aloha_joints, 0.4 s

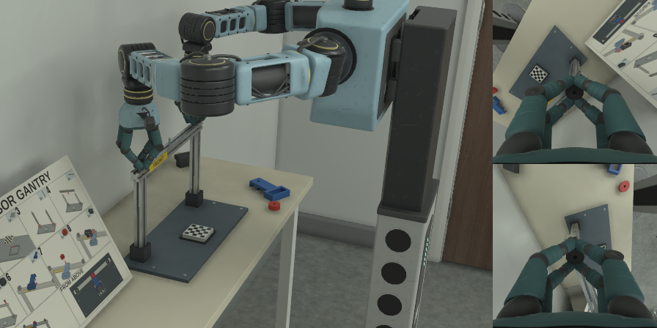R joints 81 20 -84 98 82 -94 -87, 432 -14 249, 0 0 -100, -96 26 0, 0, tips 19 -5 131, 19 7 131, -19 6 131, -19 -7 131. L joints 99 68 -104 114 -89 84 88, 430 288 250, -1 0 -100, 74 68 0, 0, tips 19 5 130, 19 -8 131, -19 -7 130, -19 6 131. Torso joints 755. Base. Camera -283 1666 924, 30 -87 -40, -94 -34 4
[1.730, 1.194, -1.818, 1.994, -1.557, 1.462, 1.535, 0.00, 0.019, 0.005, 0.130, 0.019, -0.008, 0.131, -0.019, -0.007, 0.130, -0.019, 0.006, 0.131, 1.411, 0.355, -1.466, 1.717, 1.425, -1.640, -1.526, 0.00, 0.019, -0.005, 0.131, 0.019, 0.007, 0.131, -0.019, 0.006, 0.131, -0.019, -0.007, 0.131, 0.755, 0.000, 0.000, 0.000]

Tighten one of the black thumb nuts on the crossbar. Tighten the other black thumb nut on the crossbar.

[1.743, 1.193, -1.832, 1.995, -1.555, 1.460, 0.418, 0.00, 0.019, -0.002, 0.127, 0.019, 0.004, 0.125, -0.019, 0.006, 0.125, -0.019, -0.008, 0.125, 1.367, 0.347, -1.416, 1.712, 1.391, -1.681, -0.416, 0.00, 0.019, 0.002, 0.127, 0.019, -0.006, 0.125, -0.019, -0.006, 0.125, -0.019, 0.005, 0.125, 0.755, 0.000, 0.000, 0.000]
